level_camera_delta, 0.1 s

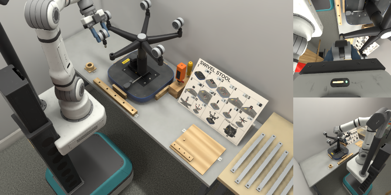R -214 849 1045, 40 83 -39, 70 -1 71, 46. Base. Camera 1965, 0 79 62, 100 0 0

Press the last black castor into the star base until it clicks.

R504501497500500500491 B500500500
